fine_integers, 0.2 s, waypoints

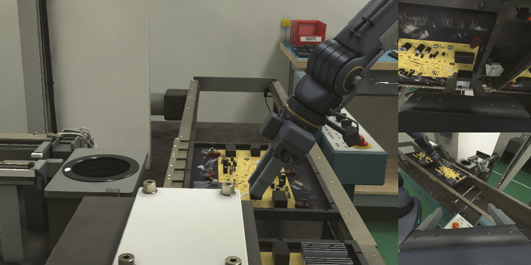R 425 -44 1149, 15 83 -54, 98 -5 19, 110. L 265 586 947, 35 35 -87, -70 71 0, 33. Camera -246 1207 1278, 69 -66 -29, -69 -73 2
42511,-4399,114884,-16315,-17215,-10826,11000,26525,58634,94663,-10078,24524,2716,3295

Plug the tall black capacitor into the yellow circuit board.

42535,-4390,114870,-16310,-17217,-10837,11000,26646,58671,93734,-10095,24458,2661,2494
